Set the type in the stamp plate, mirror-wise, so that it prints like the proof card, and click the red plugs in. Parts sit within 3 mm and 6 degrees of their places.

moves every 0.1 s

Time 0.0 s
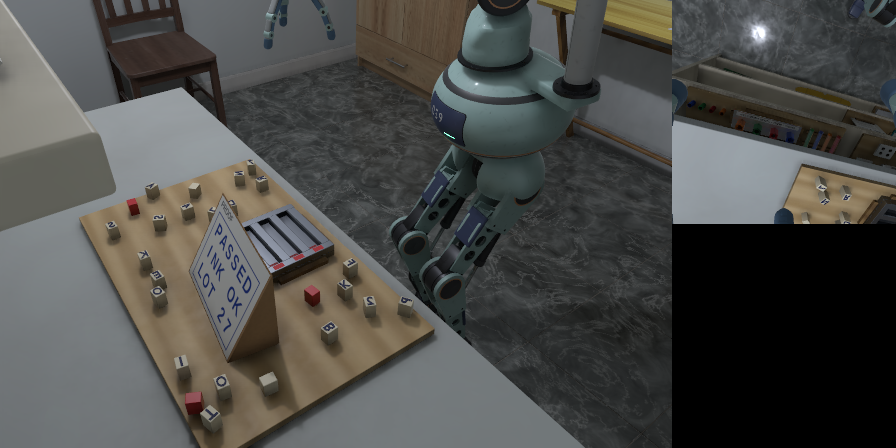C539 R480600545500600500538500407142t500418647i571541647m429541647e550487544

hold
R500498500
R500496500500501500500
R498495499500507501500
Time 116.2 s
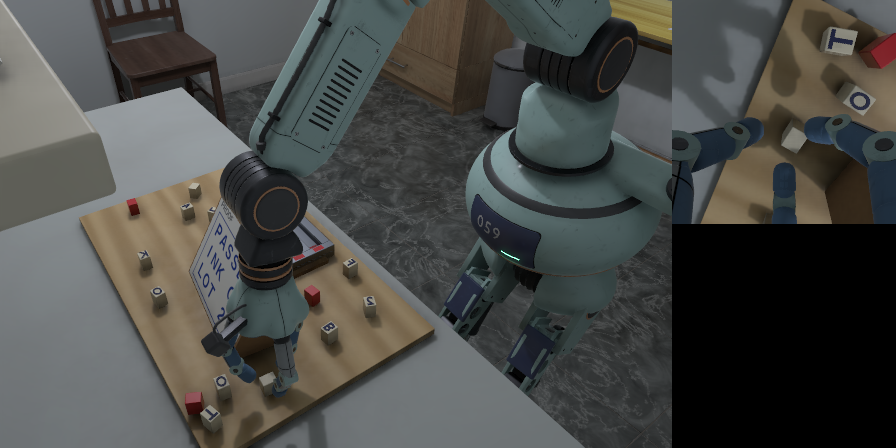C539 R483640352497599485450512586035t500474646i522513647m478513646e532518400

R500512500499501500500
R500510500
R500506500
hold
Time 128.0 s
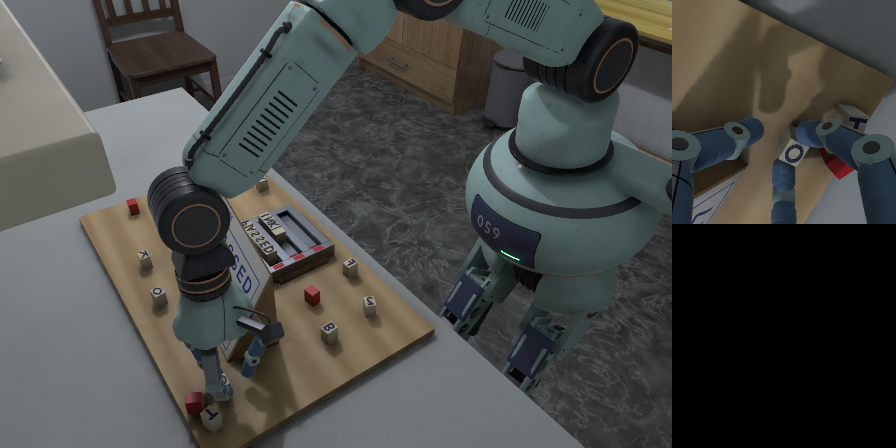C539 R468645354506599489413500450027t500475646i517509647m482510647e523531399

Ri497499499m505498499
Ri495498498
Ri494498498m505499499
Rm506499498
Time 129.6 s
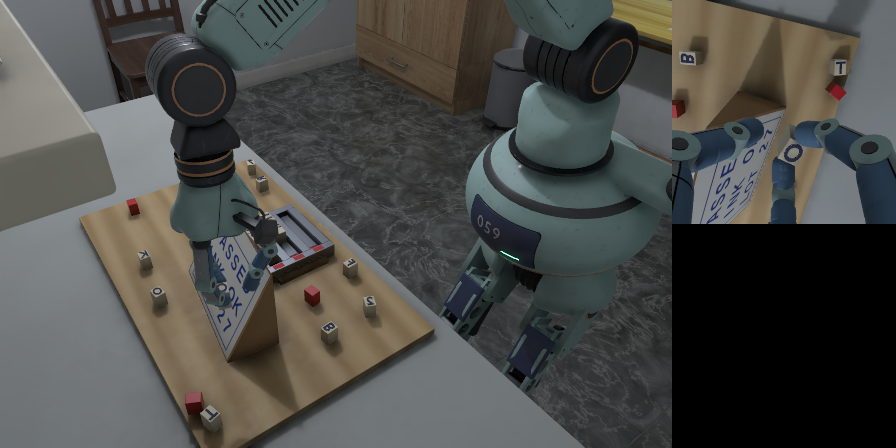C539 R471612367503599490403501476025t500475646i516509647m484509647e534510409

R514477556503537499500
R514487561503539499500
R514495561502539499500
R515501561502540500500
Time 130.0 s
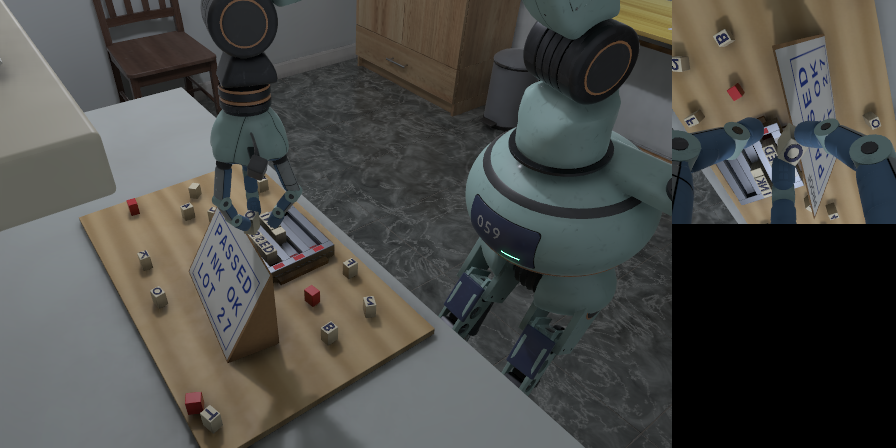C539 R477607393499600492406501534025t500475646i516509647m484509647e544496422

R515509560502539500500
R514517557501537500500
R511531546501531501500
R508542535501523501500
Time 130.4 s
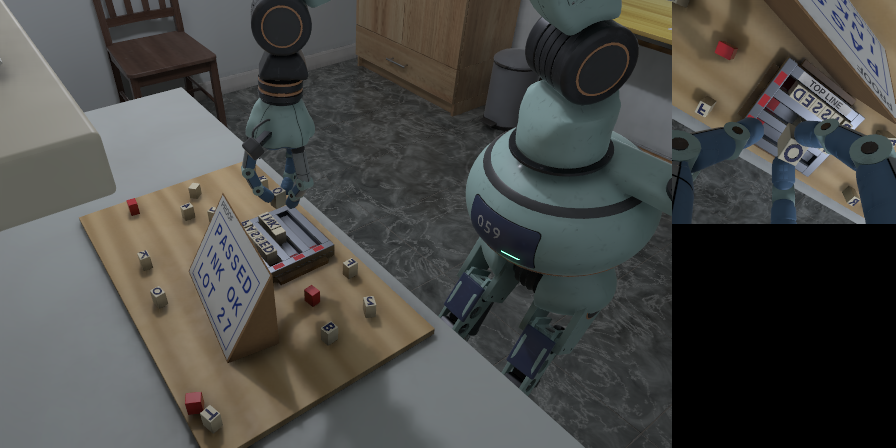C539 R483617416494600495435500576025t500475646i516509647m484509647e547493430

R504545520501512500500
R502543509500506500500
R501535502
R500526500
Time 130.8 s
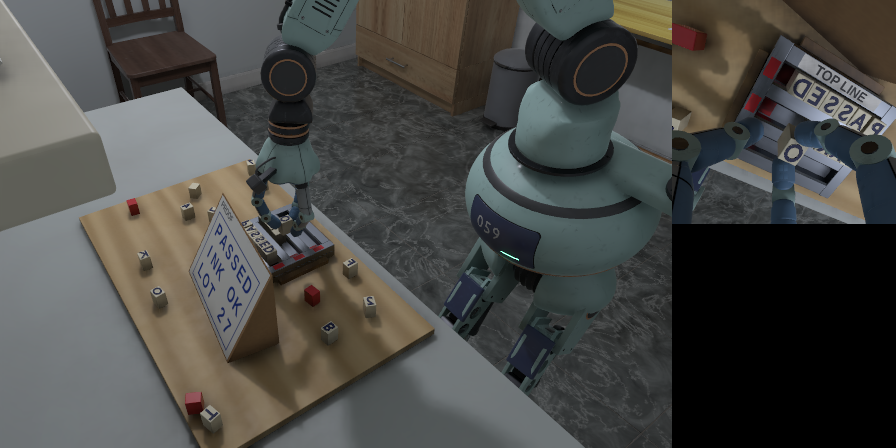C539 R483634420494600495442500582025t500475646i516509647m484509647e537499430

R501519500
R500511500
hold
R500501500
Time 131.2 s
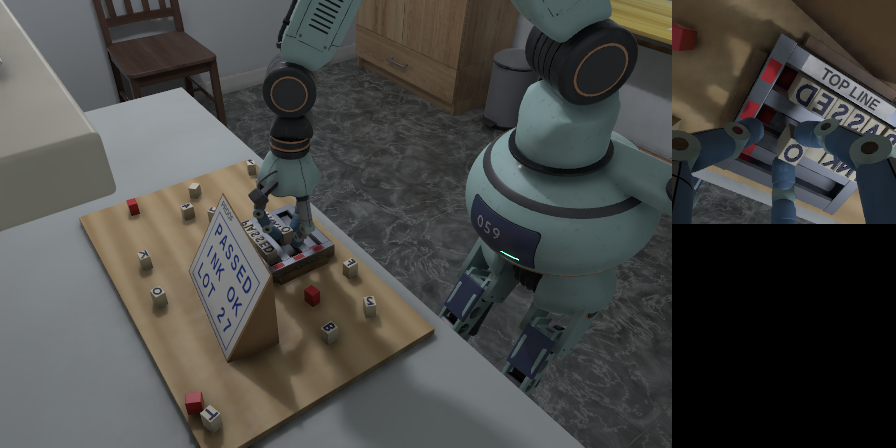C539 R483638420494600495442500581025t500475646i516509647m484509647e534502429

hold
hold
hold
R499501500501501500500
R498503500501502500500
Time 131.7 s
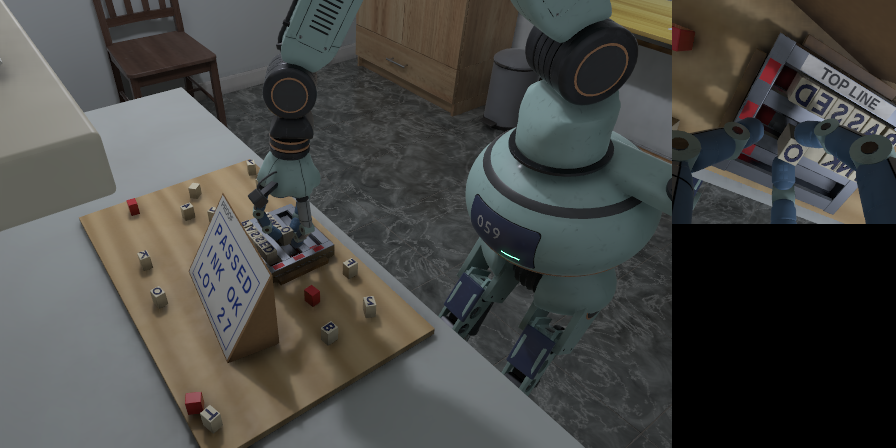C539 R483638420494600496443500582025t500475646i516509647m484509647e533503429

R498504500501501500500
R498503500
R498503501
R498502503
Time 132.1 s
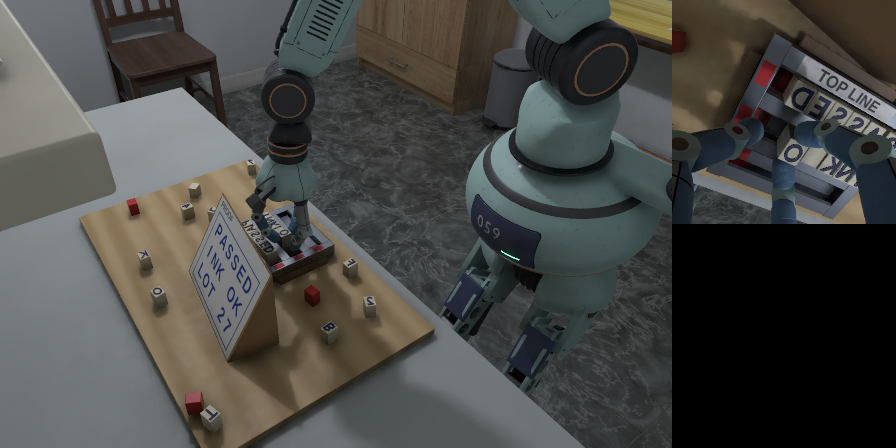C539 R483640420494600497443499582025t500475646i516509647m484509647e532504428

R499502503
R499503501
R499503501
R499503501
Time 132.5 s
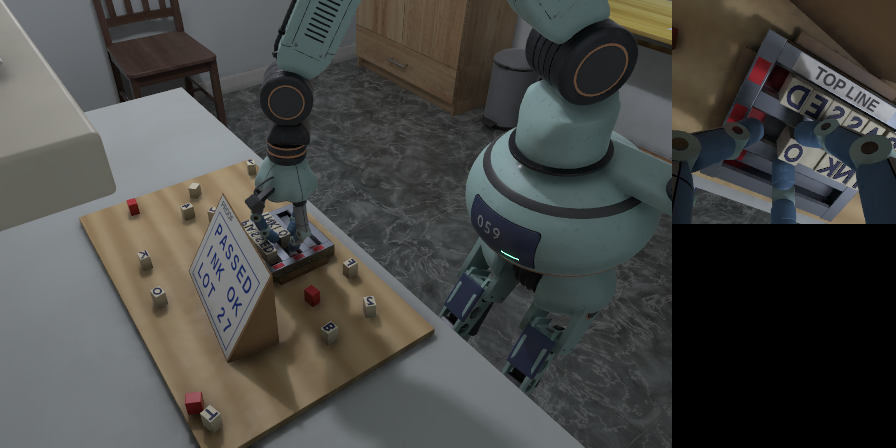C539 R482641421494600497443499582025t500475646i516509647m484509647e531505429

R500503501
R500502500
R500501500
hold
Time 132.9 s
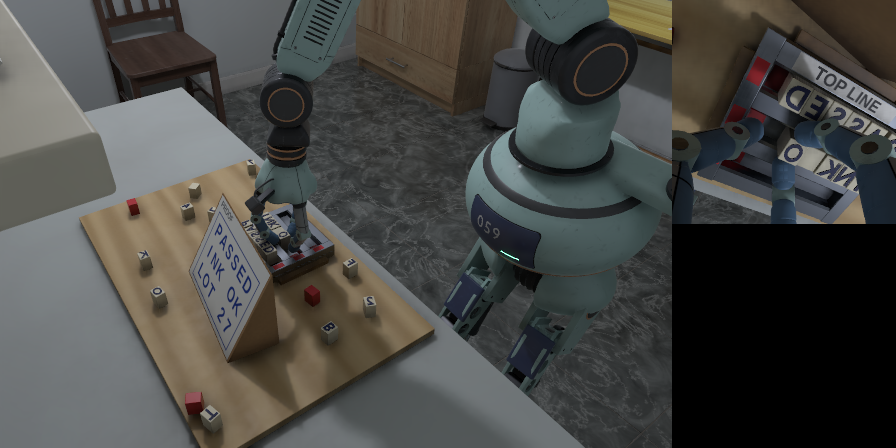C539 R482642421494600497443499582025t500475646i516509647m484509647e530505429

hold
Ri503502499m497502499
hold
hold
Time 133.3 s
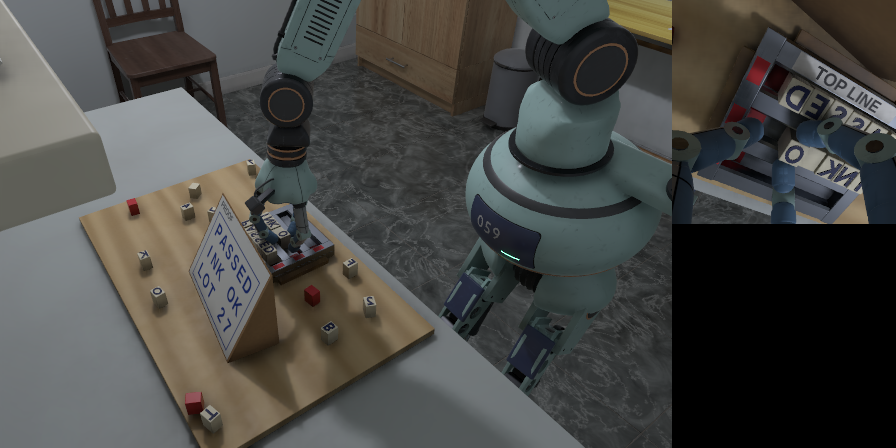C539 R482642421494600497443499582028t500475646i517510646m482510646e530505429

Ri503502500m497502500
Ri505502501m495503501
Ri506503501m496502501
Ri507503502m498501501
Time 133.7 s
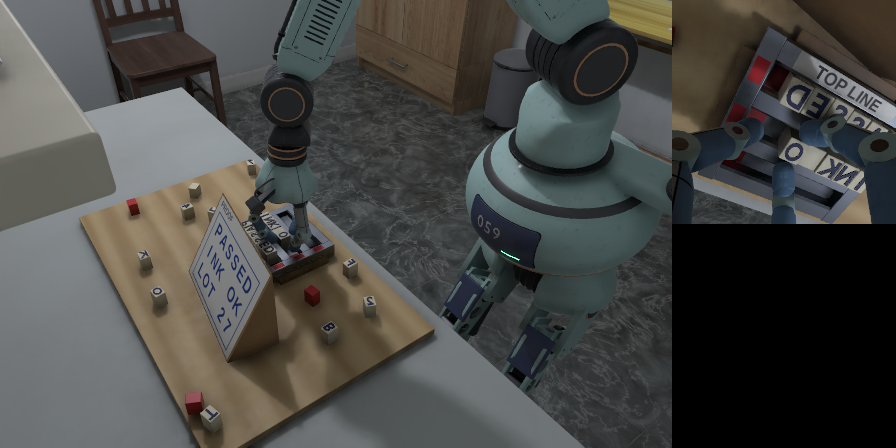C539 R482642421494600497443499582032t500475646i519511646m478512647e531505429

Ri507503502
Ri508503502
Ri508502502
hold
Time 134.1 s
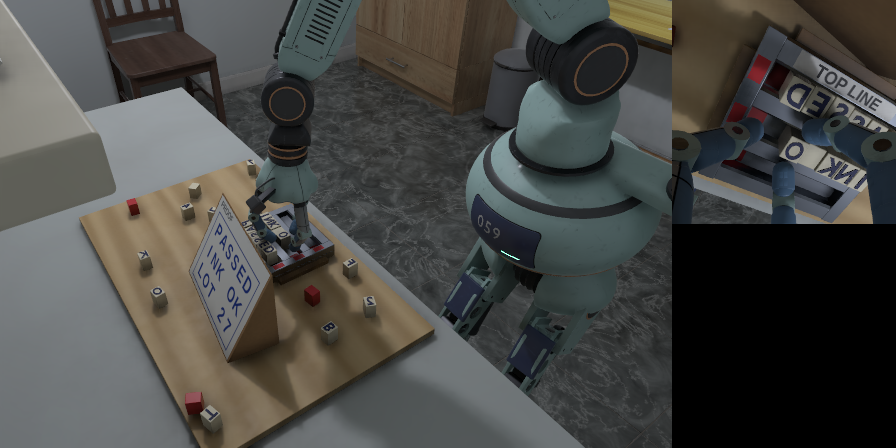C539 R482642421493600497443499582034t500475646i521512646m477513647e531505429

Ri507501502
Ri507500502
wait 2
R499500499i502501500m500500499
R499498499
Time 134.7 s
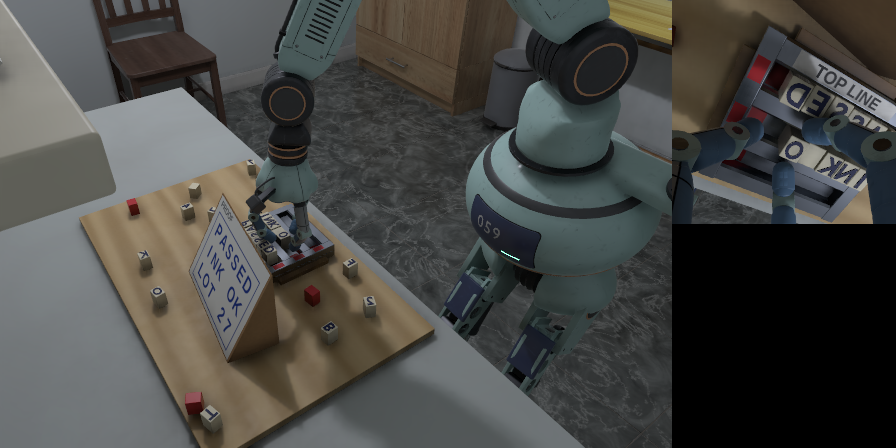C539 R482641421493600497443499582034t500475646i521512646m477513647e531505429

R499494499i502502500
R499490501i502502501
R495488506500503500500
R489489512500506500500i500500501
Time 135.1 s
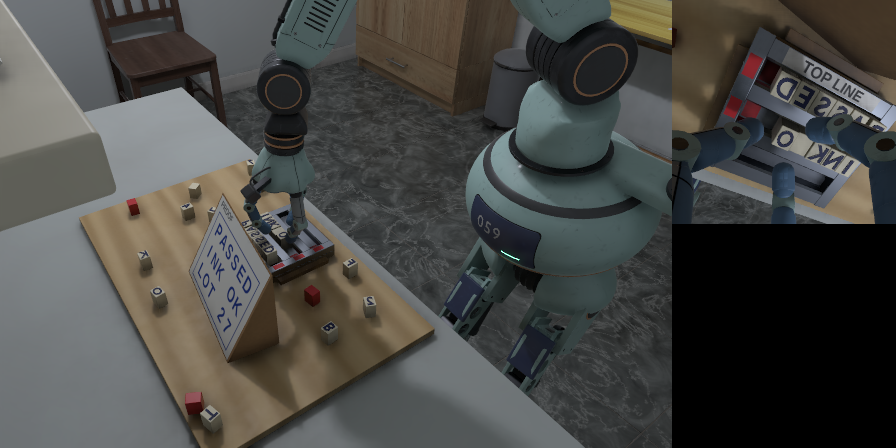C539 R480637423493600497446499584036t500474646i523514647m477513646e533503430

R480492523499512499500
R471495532499518500500i499499500
R461498537499525500500
R454500537499531500500
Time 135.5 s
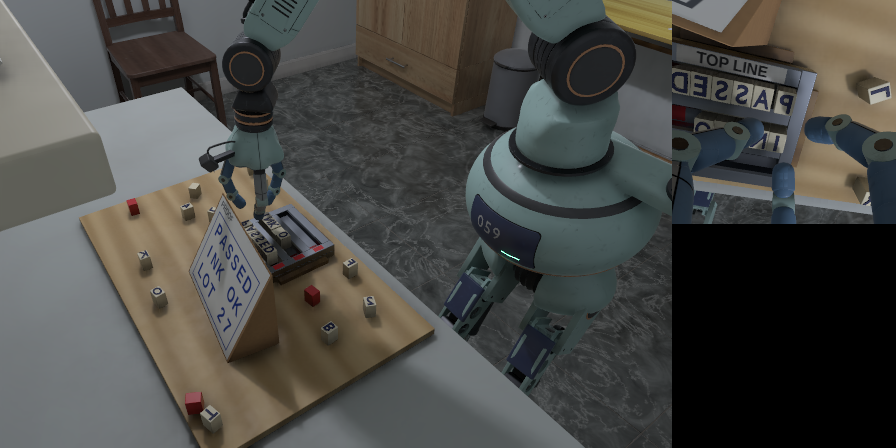C539 R466635436493600497475501597035t500474646i522513647m477513646e528506436

R448502529499537501500
R443503517499542502500
R443503496498543502500
R445503477498543502500
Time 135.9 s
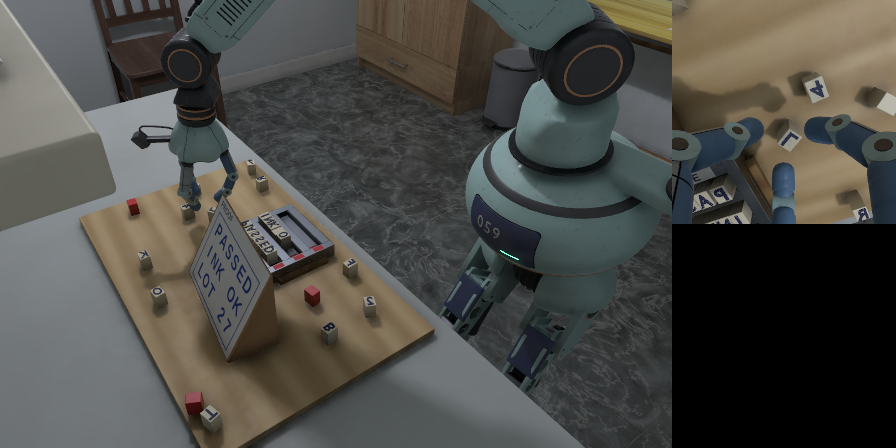C539 R444636442491600499529503596035t500474646i522513647m477513646e517519440

R454504462498539503500
R462504454498534503500
R472504455498526502500
R480504459498520502500
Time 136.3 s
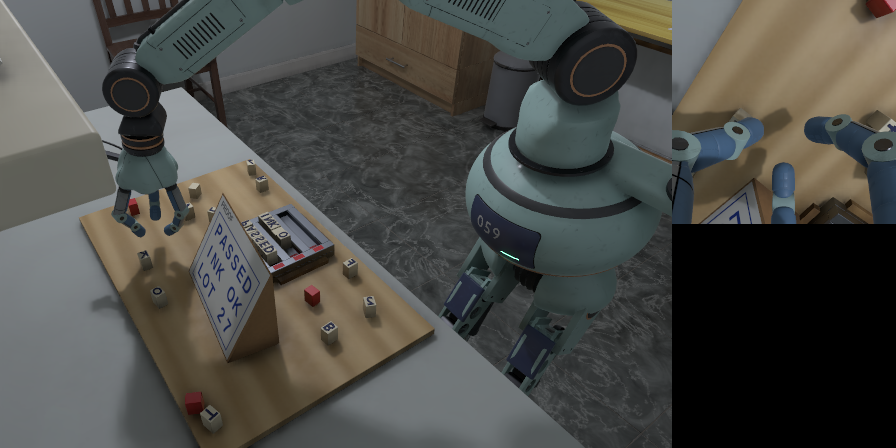C539 R426638422490599502575506566035t500474646i522513647m477513646e509533431

R486504467499515502500
R490504474499511502500
R493504484499506501500
R496504492499503500500
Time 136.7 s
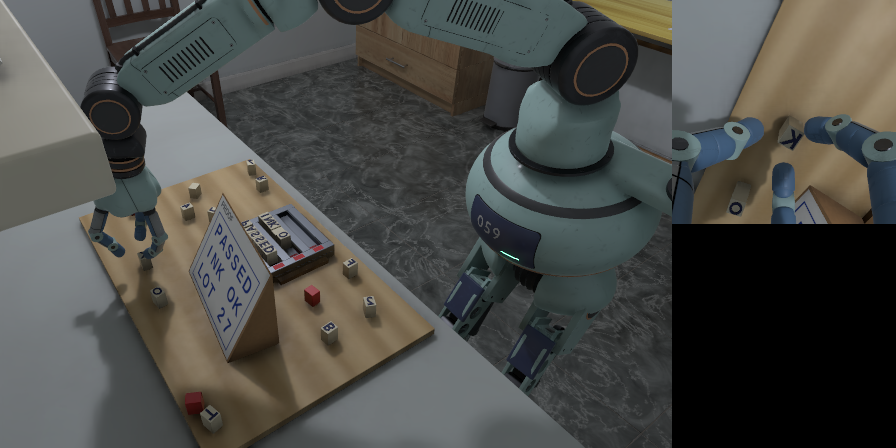C539 R422639412488599503583508555035t500474646i522513647m477513646e507540426

R499503497
hold
hold
hold
R499505500500501501500
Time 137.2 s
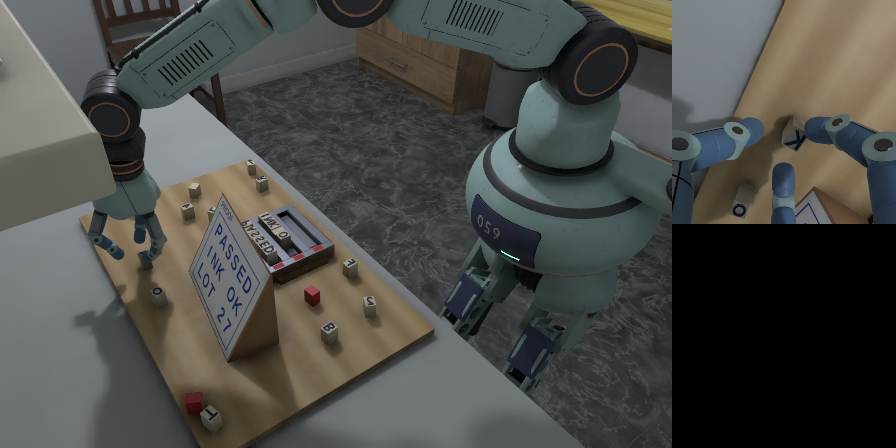C539 R422640412488599502584509554035t500474646i522513647m477513646e507541425

R499510501
R500511501
R500509500
R500506500
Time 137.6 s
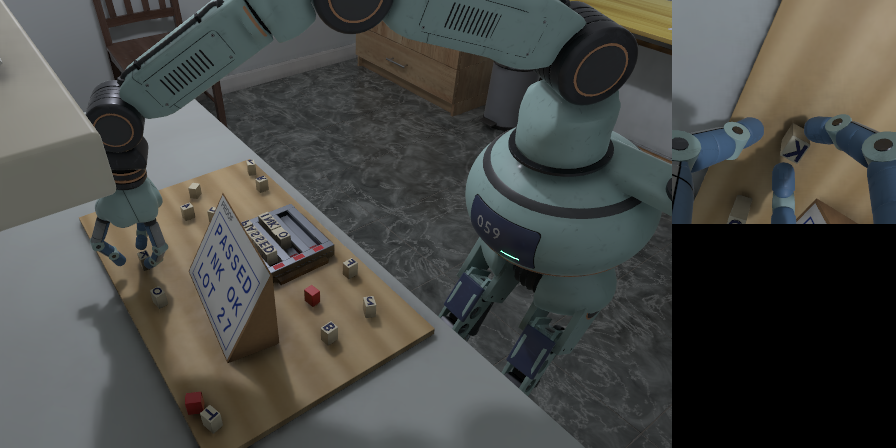C539 R422644412488599502584509553035t500474646i522513647m477513646e506543425

hold
R500500500
hold
Ri497498501m503499501
hold
Ri497498500
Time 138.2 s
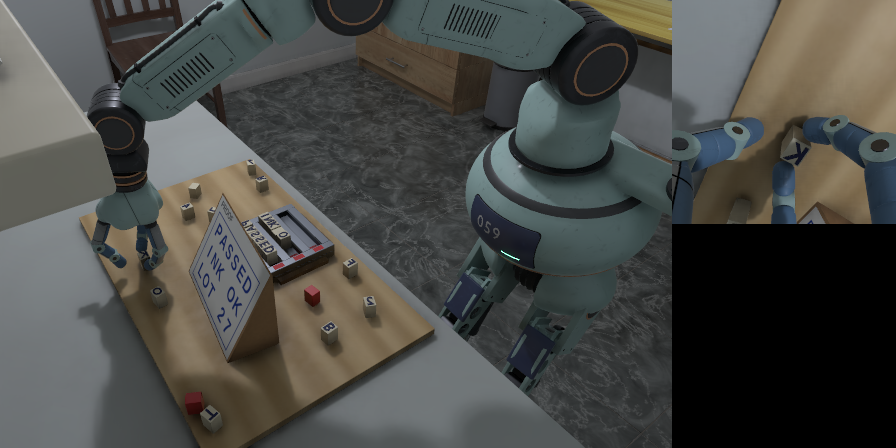C539 R422645412488599502584509553034t500474646i521512647m478512647e506544425

Ri495497499m504498500
Ri495497499m504497499
Ri496498499m504497499
Rm503498499
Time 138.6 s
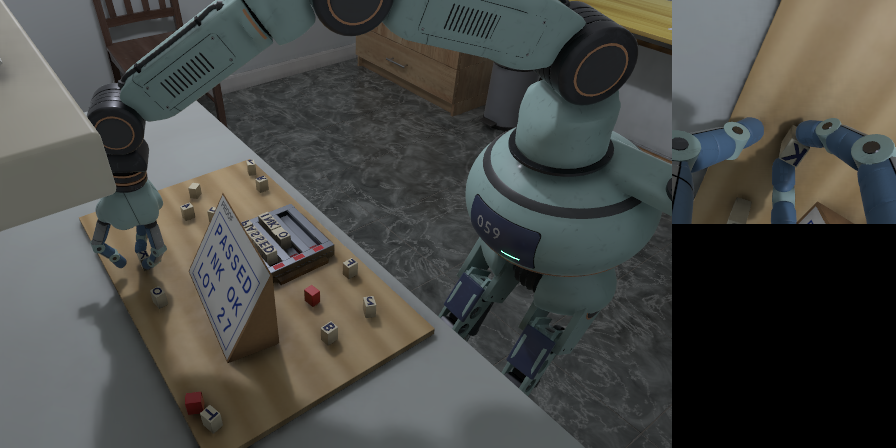C539 R422645412488599502584509554027t500475646i516509647m482510647e506544425

Ri497499499m505498499
Ri496499498m505499499
Ri494498498m506500499
Rm506500499
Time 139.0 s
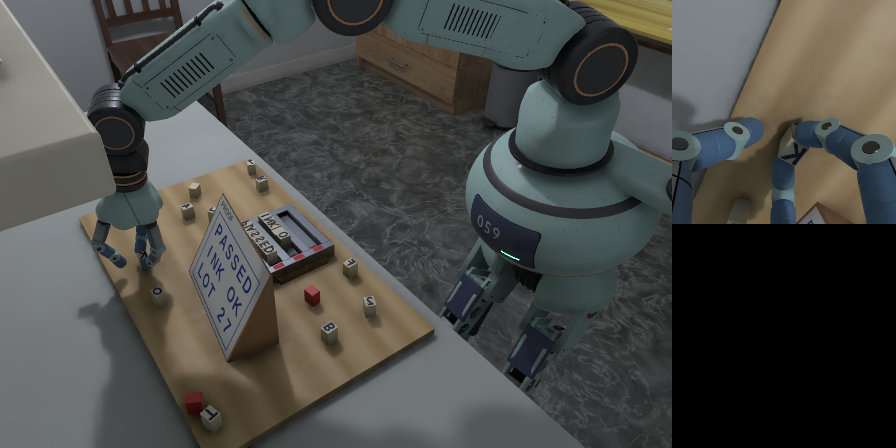C539 R422645412488599502584509554026t500475646i516509647m483509647e506544425

Ri493499498m507500498
Ri493500498m508500497
hold
R500499500501500499500
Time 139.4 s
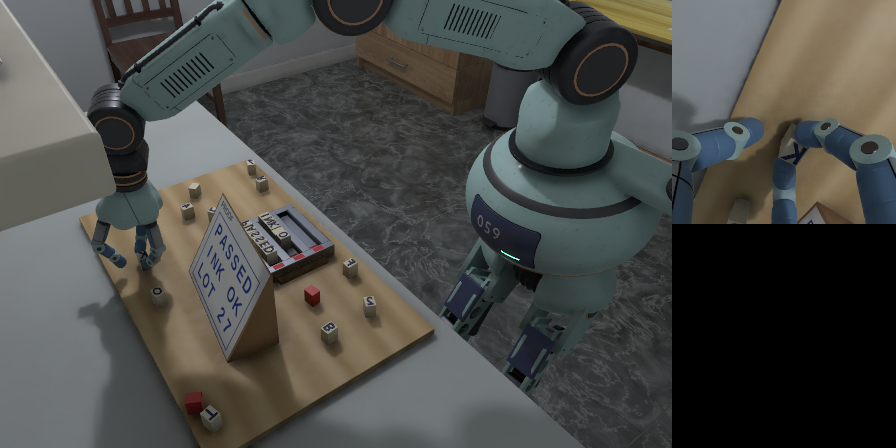C539 R422645412488599502584509554025t500475646i516508647m484510647e506544425

R501496501
R503492507500497500500
R507488515500494499500
R514487525501489499500
